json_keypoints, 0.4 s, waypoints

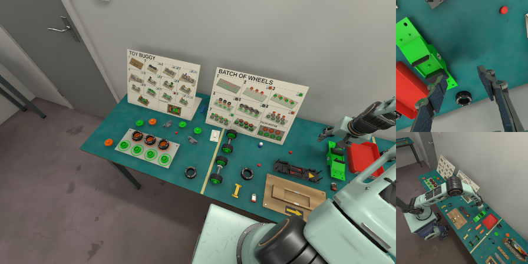R 577 -259 101, 29 -7 -96, 20 98 -1, 63. Base. Camera -13 160 767, 53 20 -82, 35 -94 0
{"arm": {"points": [542.5, -250.8, 216.0, 568.3, -299.5, 101.6, 585.3, -218.3, 100.9]}, "base": [0.0, 0.0, 0.000]}

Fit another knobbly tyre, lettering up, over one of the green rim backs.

{"arm": {"points": [609.4, -315.3, 214.5, 636.8, -364.4, 100.8, 655.2, -284.1, 100.5]}, "base": [0.0, 0.2, 0.000]}
